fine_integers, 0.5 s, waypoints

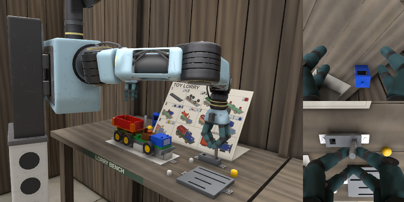R 488 -278 85, 0 0 -100, 32 -95 0, 7, tips 19 -12 131, 19 10 131, -19 6 130, -19 -6 130. L 433 331 160, 0 0 -100, 58 81 0, 87, tips 18 52 131, 19 -52 131, -19 -51 131, -19 52 132. Base. Camera -141 -899 389, 49 85 -18, 87 -49 4
48833,-27816,8521,-30975,-5034,20,662,1863,-1239,13058,1857,1043,13114,-1857,564,12976,-1857,-579,12968,43256,33096,16038,9614,29899,-22,8736,1839,5180,13127,1857,-5176,13141,-1857,-5117,13143,-1857,5162,13168,0,0,0

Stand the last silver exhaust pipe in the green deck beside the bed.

48389,-27292,12773,-31067,-4912,71,0,1863,-318,12685,1857,-367,12509,-1857,-415,12463,-1857,401,12477,43304,33137,15998,9612,29900,-20,8727,1840,5110,13142,1857,-5207,13128,-1857,-5151,13139,-1857,5103,13150,-13,-18,2
